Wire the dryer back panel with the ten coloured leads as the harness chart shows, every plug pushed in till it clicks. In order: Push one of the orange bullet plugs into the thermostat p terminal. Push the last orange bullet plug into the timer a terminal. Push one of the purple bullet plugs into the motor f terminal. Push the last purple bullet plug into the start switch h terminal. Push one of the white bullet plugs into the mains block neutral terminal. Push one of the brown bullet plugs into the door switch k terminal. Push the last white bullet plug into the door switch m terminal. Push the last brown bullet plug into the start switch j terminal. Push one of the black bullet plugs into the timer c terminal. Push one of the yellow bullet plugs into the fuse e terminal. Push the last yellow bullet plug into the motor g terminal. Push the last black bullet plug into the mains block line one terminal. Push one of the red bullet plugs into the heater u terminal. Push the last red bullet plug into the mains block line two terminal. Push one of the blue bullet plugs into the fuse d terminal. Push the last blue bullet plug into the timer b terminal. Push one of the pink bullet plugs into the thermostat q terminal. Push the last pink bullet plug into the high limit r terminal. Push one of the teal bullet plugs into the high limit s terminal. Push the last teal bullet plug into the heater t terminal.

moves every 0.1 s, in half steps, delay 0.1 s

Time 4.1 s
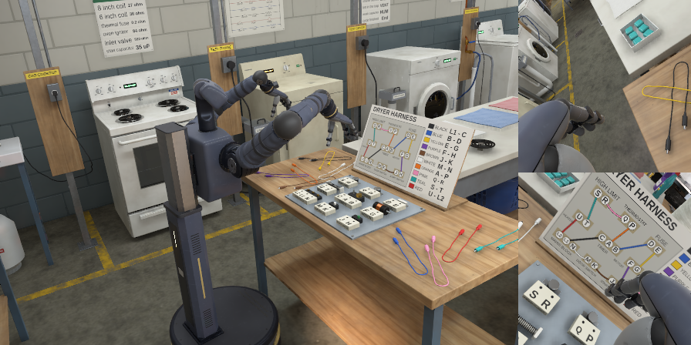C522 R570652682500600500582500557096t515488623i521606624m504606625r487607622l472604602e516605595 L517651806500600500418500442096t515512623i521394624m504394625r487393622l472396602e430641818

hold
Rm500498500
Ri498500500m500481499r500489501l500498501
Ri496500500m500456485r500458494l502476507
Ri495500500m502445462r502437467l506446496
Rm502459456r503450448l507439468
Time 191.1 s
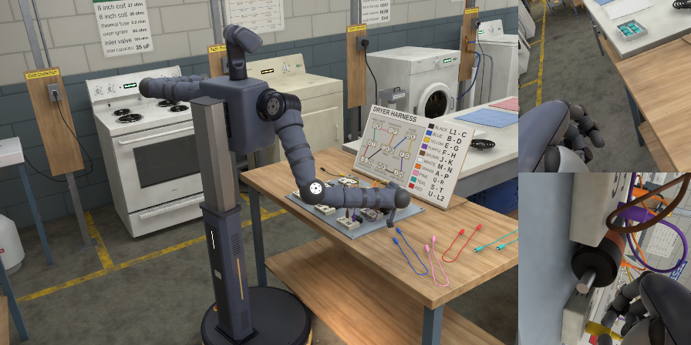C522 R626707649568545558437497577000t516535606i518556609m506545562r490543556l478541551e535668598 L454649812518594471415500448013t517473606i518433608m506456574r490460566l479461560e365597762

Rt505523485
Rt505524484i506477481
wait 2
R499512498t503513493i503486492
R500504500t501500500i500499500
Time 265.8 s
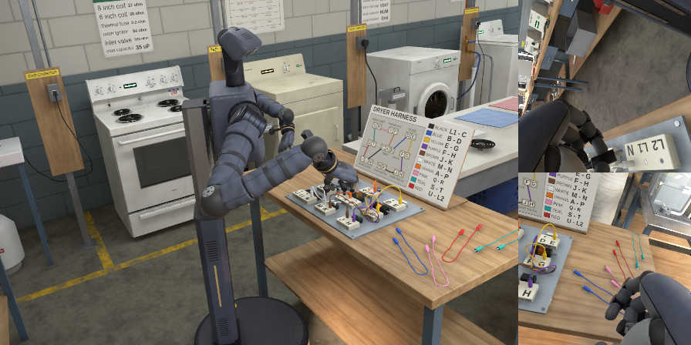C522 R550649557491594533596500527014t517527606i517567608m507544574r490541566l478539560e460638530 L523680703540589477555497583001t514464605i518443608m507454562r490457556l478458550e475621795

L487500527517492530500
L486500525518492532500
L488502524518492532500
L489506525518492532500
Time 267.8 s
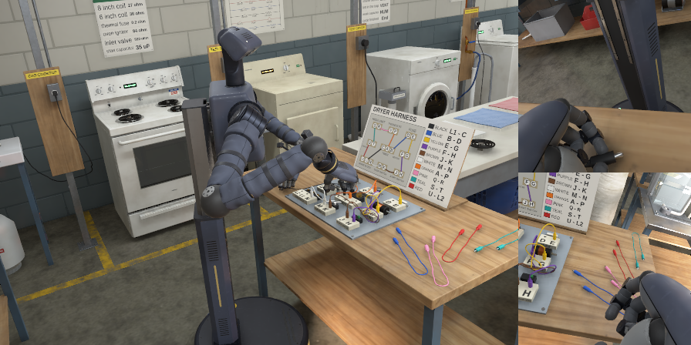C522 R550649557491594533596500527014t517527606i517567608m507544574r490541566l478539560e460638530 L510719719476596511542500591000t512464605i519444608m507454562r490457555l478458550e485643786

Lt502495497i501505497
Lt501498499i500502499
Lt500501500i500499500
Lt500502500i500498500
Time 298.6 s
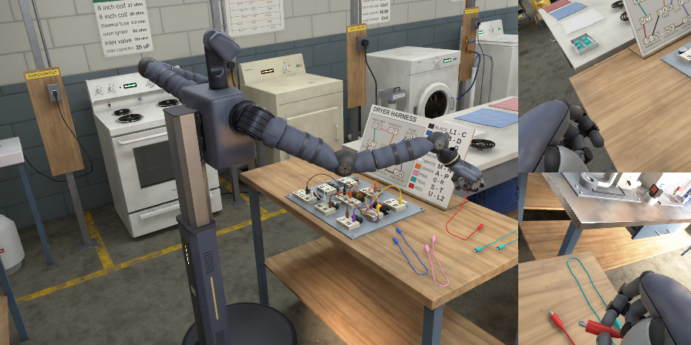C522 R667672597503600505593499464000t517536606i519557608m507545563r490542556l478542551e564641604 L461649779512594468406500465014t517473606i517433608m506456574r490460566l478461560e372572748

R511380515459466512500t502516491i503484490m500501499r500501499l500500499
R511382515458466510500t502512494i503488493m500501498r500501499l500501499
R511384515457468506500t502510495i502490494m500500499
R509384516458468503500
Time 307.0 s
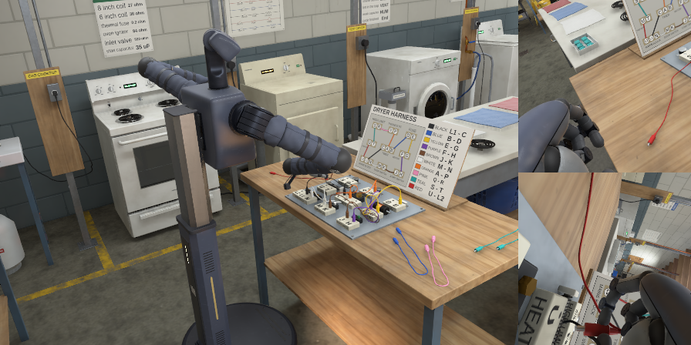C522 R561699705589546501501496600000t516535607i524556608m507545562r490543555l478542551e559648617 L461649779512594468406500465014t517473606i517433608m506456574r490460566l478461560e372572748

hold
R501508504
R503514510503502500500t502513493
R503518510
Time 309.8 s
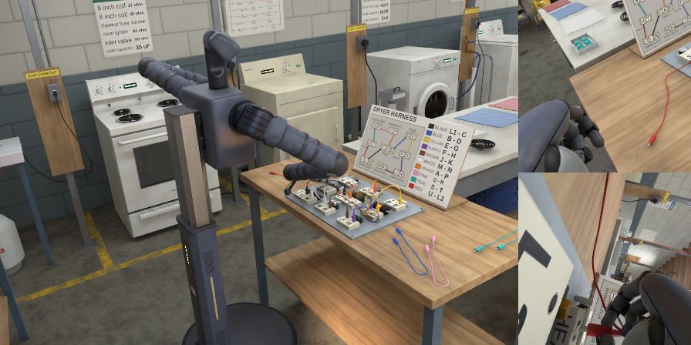C522 R561705706589545502501493600000t513536606i519556608m507545562r490543555l478542551e557652618 L461649779512594468406500465014t517473606i517433608m506456574r490460566l478461560e372572748

R495508489
R496510491
R497512492
R497514492
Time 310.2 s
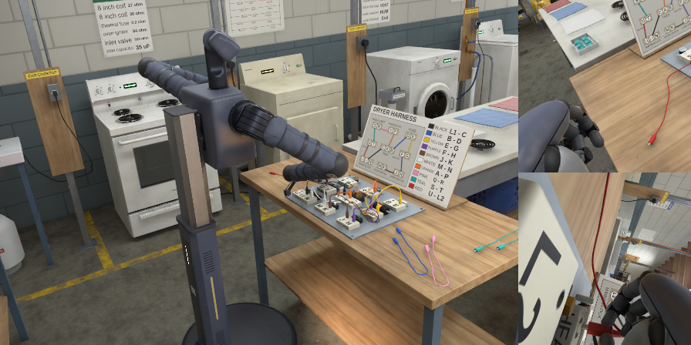C522 R561706706590545502501493600000t514537606i518556608m507545562r490543555l478542551e557652617 L461649779512594468406500465014t517473606i517433608m506456574r490460566l478461560e372572748

R497516492
R497518492
R497520492e498502504
R497522492
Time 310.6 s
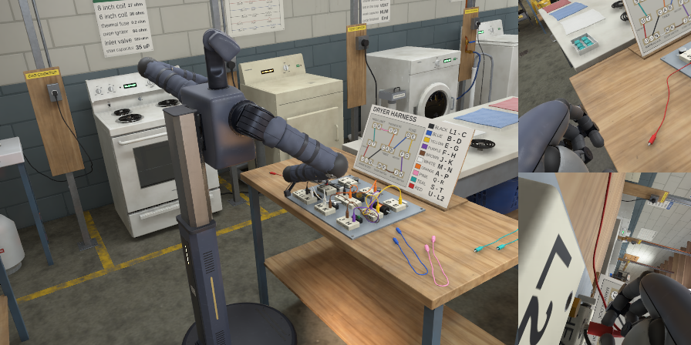C522 R561707705590544503501492600000t513537606i518556608m507545562r490543555l478542551e556652617 L461649779512594468406500465014t517473606i517433608m506456574r490460566l478461560e372572748

R497524492
R497524492
hold
hold
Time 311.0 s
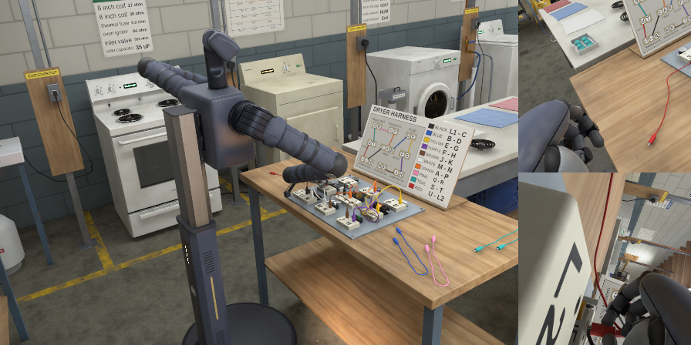C522 R561707705590544503501492600000t511537605i518556609m507545562r490543555l478542551e556652618 L461649779512594468406500465014t517473606i517433608m506456574r490460566l478461560e372572748

R499516491
R499510491
R497508490
R499508488
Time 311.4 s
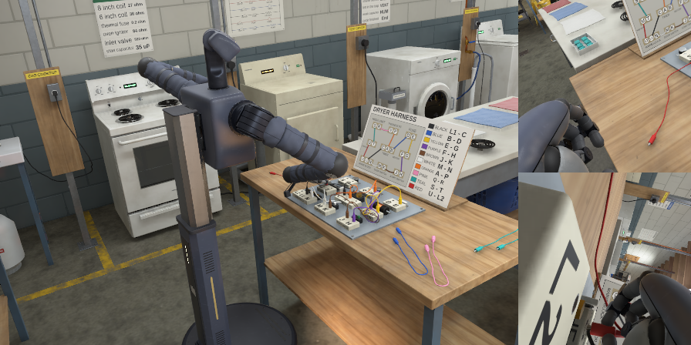C522 R561707705589545502501493600000t512537605i518556609m507545562r490543555l478542551e556652617 L461649780512594468406500465014t517473606i517433608m506456574r490460566l478461560e372572748

R499510488
R499512488
R499516491
R499520491
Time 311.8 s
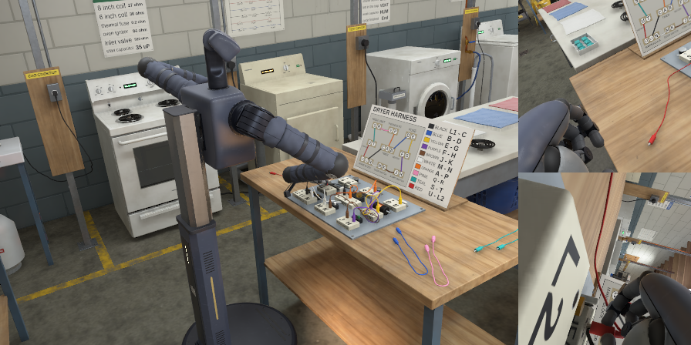C522 R561707705590545503501492600000t513537605i518556609m507545562r490543555l478542551e556652617 L461649779512594468406500465014t517473606i517433608m506456574r490460566l478461560e372572748

R499524491
R499522491
R499522491
hold
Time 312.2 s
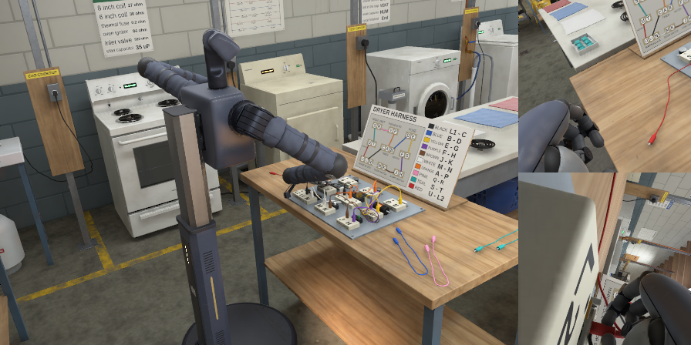C522 R561708705590544503501492600000t512537605i518557609m507545562r490543555l478542551e556653617 L461649779512594468406500465014t517473606i517433608m506456574r490460566l478461560e372572748

R499522491
hold
hold
R499514496t508522486i505478484m500500501r500500501l500500501
R502506499t507510494i503490492m500499505r500499502l501499503
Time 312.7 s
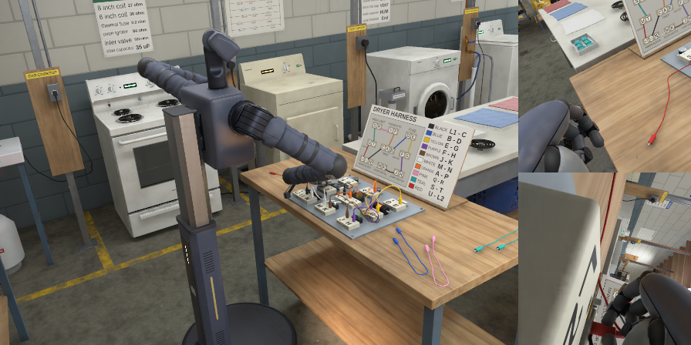C522 R561708705589545502501492600000t512537605i518557609m507545563r490543555l478542551e556653617 L461649779512594468406500465014t517473606i517433608m506456574r490460566l478461560e372572748

R502504499t505496501i500505498m500498510r500497506l501498507
R500504500t504491501i498510499m500500508r500497509l500498505
R500500500t503489501i494511499m500500506l500499503
R500494500t501491501m500500503l500500502
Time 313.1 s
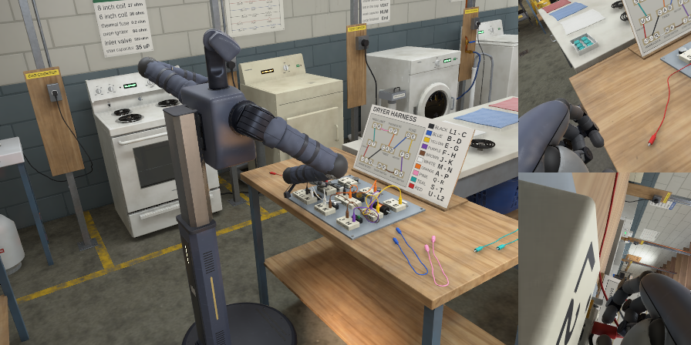C522 R561708705589545502501494600010t517529606i518565607m507544572r490540564l478539557e556653617 L461649779512594468406500465014t517473606i517433608m506456574r490460566l478461560e372572748

R499494498t501497500i499502500r500500502
R502494499
Rt500501500l500500501
hold
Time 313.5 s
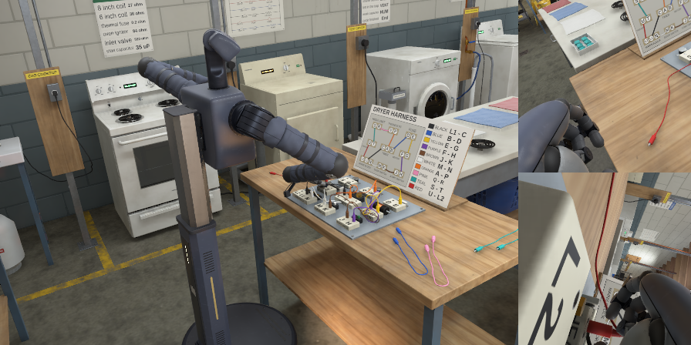C522 R561707705589545502501494600014t518526606i517568607m507544574r490540566l478539559e556652617 L461648779512594468406500465014t517473606i517433608m506456574r490460566l478461560e372572748

hold
R490482500l501500501e506492505
R480460500
R472436498
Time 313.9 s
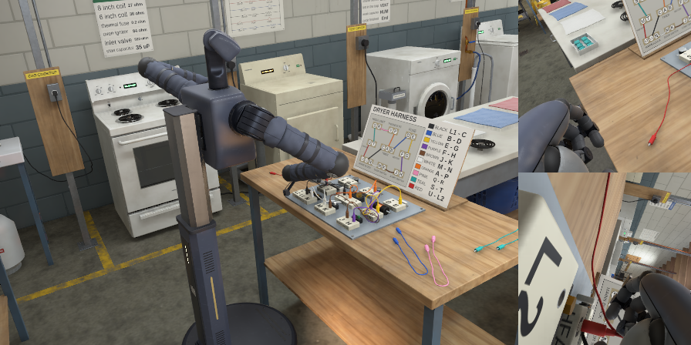C522 R560704705589545502501493600014t518527606i517568607m507544574r490540566l479539559e557652617 L461649779512594468406500465014t517473606i517433608m506456574r490460566l478461560e372572748

R472420498
R480408500e519468509
R490410500e521462509
R497428500e516470506
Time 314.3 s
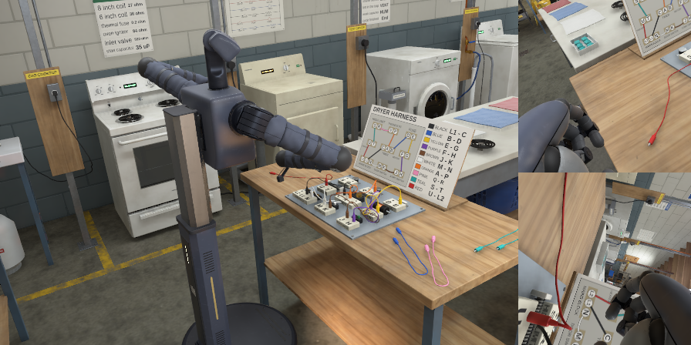C522 R555686705589545502501493600014t518527606i517568607m507544574r490540566l479539560e560647618 L461648779512594468406500465014t517473606i517433608m506456574r490460566l478461560e372572748

R499452498
R500474500
hold
hold
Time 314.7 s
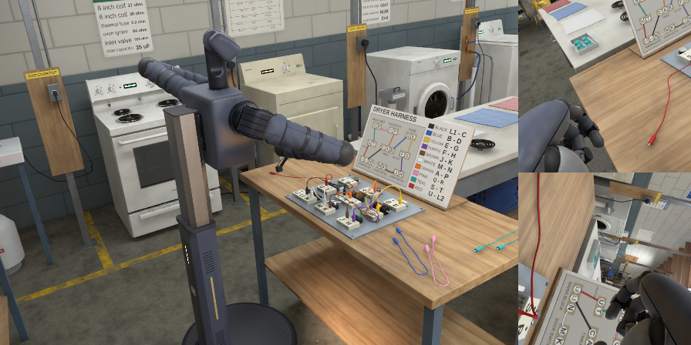C522 R554677705589545502501494600014t518527606i517568607m507544574r490540566l479539560e562642619 L461649779512594468406500465014t517473606i517433608m506456574r490460566l478461560e372572748

R500500500
hold
B504500504
B516500514
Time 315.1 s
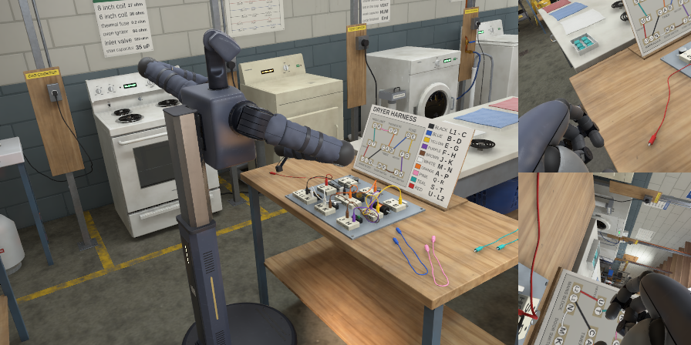C522 R554677705589545502501494600014t518527606i517568607m507544574r490540566l479539560e563642620 L461648780512594468406500465014t517473606i517433608m506456574r490460566l478461560e372572748

B531501530
R507506507 L507504507 B544502545
B550503550
B549503548
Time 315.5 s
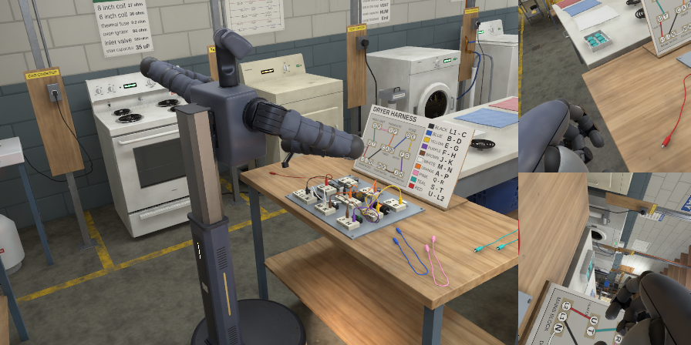C522 R563677725589545511490493599014t518527606i517568607m507544574r490540566l479539560e579642641 L462649790515594469411500455014t517473606i517433608m506456574r490460566l478461560e376572749

L497500500 B542502541
B529502528
R494494492 B513501515
R496494491 L496496491 B502501513
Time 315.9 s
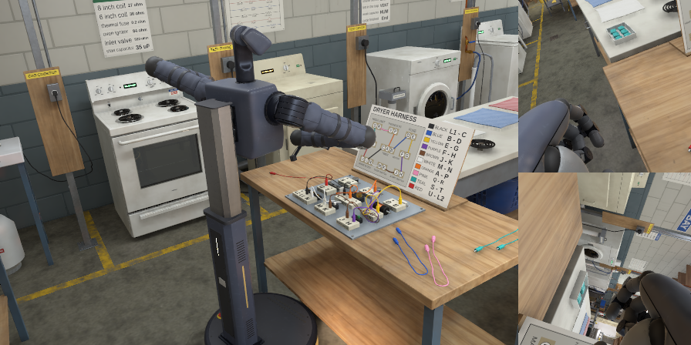C522 R566678743587545519482494598014t518527606i517568607m507544574r490540566l479539560e590642659 L460649798518594470415500447014t517473606i517433608m506456574r490460566l478461560e378572749

L497496492 B498501525
R496498498 L496498498 B498501542
B499501552
R499502506 L498502504 B499501553
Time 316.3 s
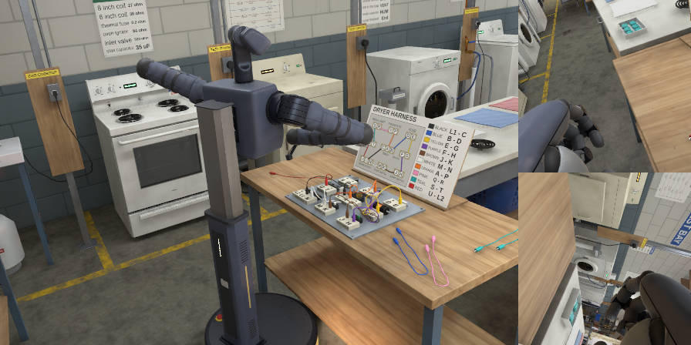C522 R555677752584545529470493595014t518527606i517568607m507544574r490540566l479539560e589642673 L444648795521594473422500438014t517473606i517433608m506456574r490460566l478461560e368572738

B499501544
B499501527
hold
R505500496 L507500500
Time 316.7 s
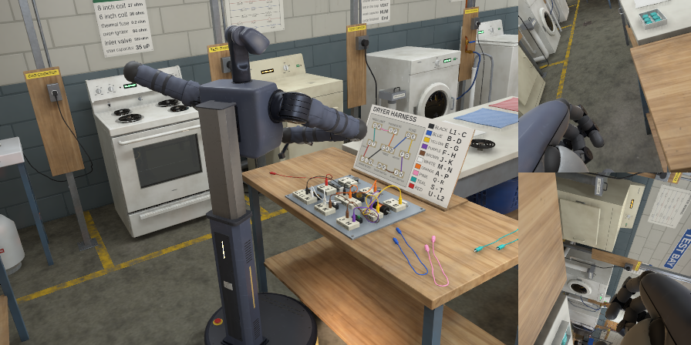C522 R546677759581545537462494592014t518527606i517568607m507544574r490540566l479539560e588643684 L431648791524594475428500431014t517473606i517433608m506456574r490460566l478461560e362572727

hold
hold
R498500501
hold
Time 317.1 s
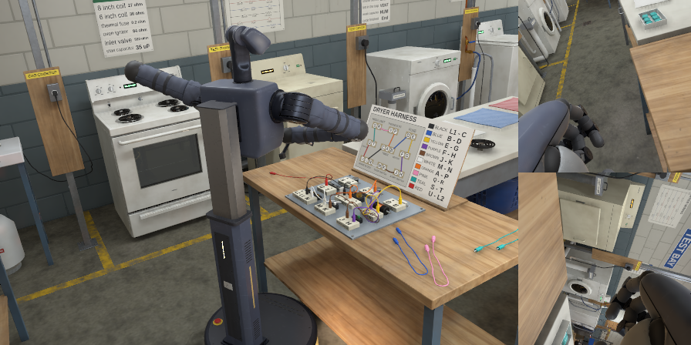C522 R547677759581545536462494592014t518527606i517568607m507544574r490540566l479539560e588642683 L432649792524594475428500431014t517473606i517433608m506456574r490460566l478461560e362572728

L499498498
hold
hold
hold
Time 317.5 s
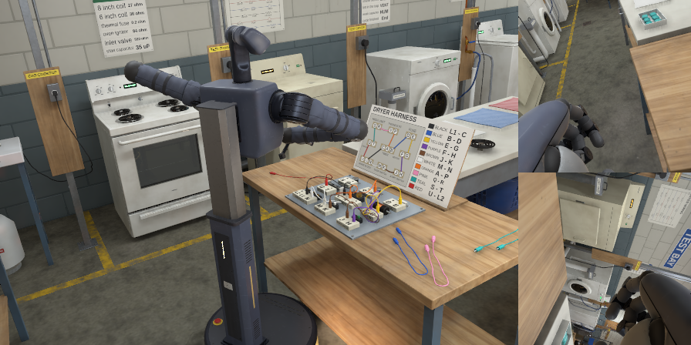C522 R547677759581545536462494592014t518527606i517568607m507544574r490540566l479539560e588642683 L432649792524594475427500431014t517473606i517433608m506456574r490460566l478461560e362572728

R493502500496506508500 B500500500
R483506500492512520500
R473510500488518531500
R468512501486522539500
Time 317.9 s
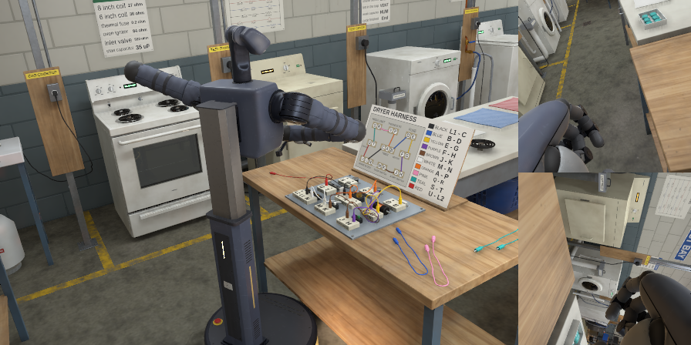C522 R544679759577558527471494595014t518527606i517568607m507544574r490540566l479539560e585645685 L432649792524594475428500431014t517473606i517433608m506456574r490460566l478461560e362572728

R467512502489524543500
R467512502490524544500
R467512502493524545500e474526504
R468514501496526545500e476526500
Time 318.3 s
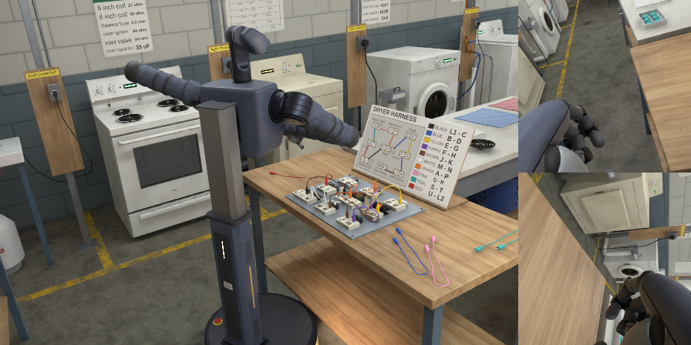C522 R536683759557582509491495599014t518527606i517568607m507544574r490540566l479539560e578652687 L432649792524594475428500431014t517473606i517433608m506456574r490460566l478461560e362572728

R470516499497526544500
R470516499500524544500
R470516499503526545500
R470516497504526544500
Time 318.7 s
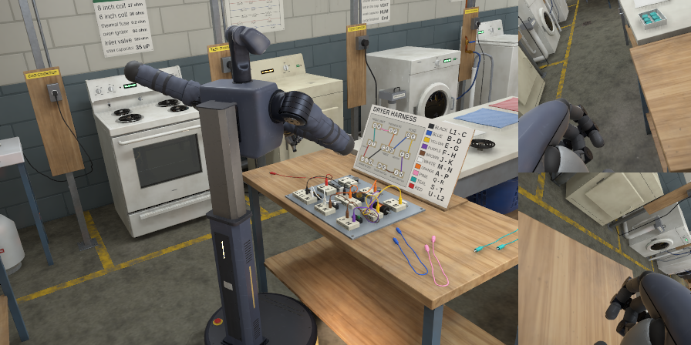C522 R528687758526596500512497599014t518527606i517568607m507544574r490540566l479539560e573659684 L432649792524594475428500431014t517473606i517433608m506456574r490460566l478461560e362572728

R469516495507526544500
R470516497510526545500
R470518497512526543500
R471520494513526542500e482536454
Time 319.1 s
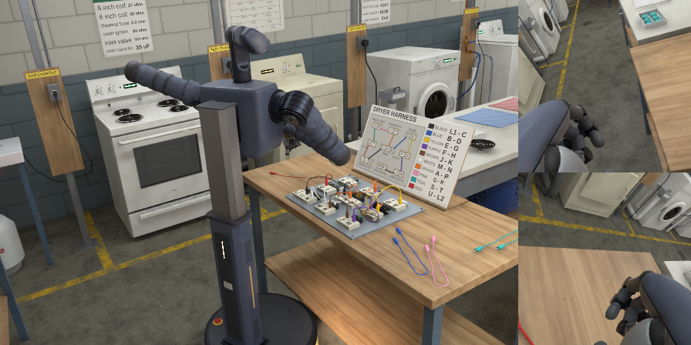C522 R520691758493600504532498595014t518527606i517568607m507544574r490540566l479539560e568668676 L432649792524594475428500431014t517473606i517433608m506456574r490460566l478461560e362572728

R471524494515526541500
R469532495516524540500
R470548499519524536500
R475562503517522530500
